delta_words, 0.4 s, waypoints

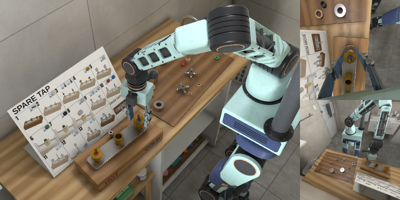R -49 1000 758, 0 100 0, 89 0 -45, 54. Base. Camera 1126, -1 76 65, 100 1 0

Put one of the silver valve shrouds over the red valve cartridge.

R right 10 up 28 away 51 ccw 6 open 12 B500500500
